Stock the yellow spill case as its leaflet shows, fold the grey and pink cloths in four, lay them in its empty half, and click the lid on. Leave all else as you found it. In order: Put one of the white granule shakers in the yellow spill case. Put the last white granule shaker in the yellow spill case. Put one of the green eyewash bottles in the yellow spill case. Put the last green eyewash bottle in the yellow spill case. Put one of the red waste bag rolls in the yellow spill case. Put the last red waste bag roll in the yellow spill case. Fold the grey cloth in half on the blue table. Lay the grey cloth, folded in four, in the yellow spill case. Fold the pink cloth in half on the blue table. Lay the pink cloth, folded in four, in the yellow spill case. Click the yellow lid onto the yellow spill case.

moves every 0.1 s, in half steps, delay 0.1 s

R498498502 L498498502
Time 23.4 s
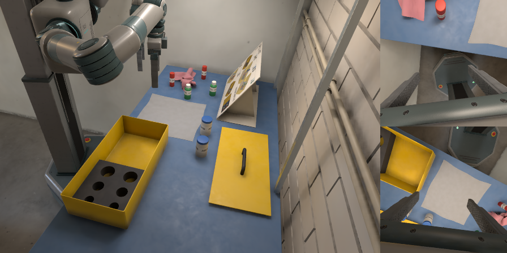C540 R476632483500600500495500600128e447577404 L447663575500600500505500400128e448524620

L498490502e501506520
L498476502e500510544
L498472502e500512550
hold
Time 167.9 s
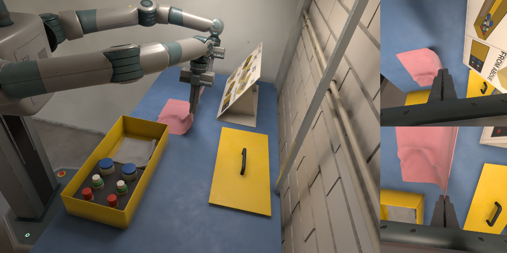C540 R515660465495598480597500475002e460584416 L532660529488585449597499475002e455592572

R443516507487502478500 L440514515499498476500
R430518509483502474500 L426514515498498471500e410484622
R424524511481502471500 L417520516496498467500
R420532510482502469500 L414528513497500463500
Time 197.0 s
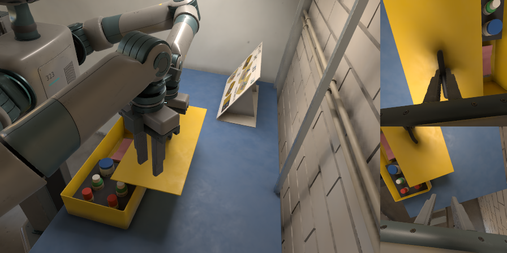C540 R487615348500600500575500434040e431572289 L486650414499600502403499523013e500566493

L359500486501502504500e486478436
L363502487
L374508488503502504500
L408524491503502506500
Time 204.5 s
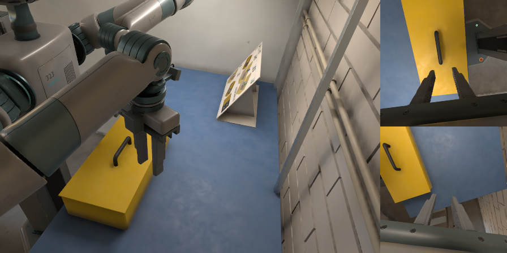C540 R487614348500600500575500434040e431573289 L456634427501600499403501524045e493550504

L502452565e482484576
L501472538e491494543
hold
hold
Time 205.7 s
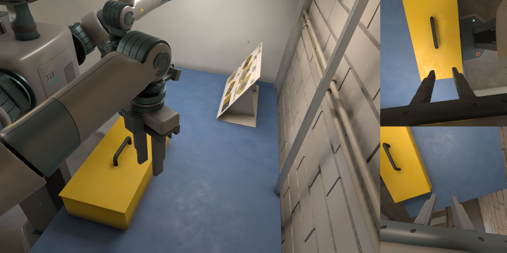C540 R487614348500600500575500434040e431573289 L456626438500600500403500524045e491548514

hold
hold
hold
hold
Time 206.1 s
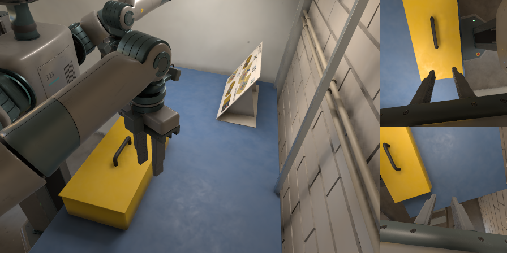C540 R487614348500600500575500434040e431573289 L456626438500600500403500524045e491548514

done
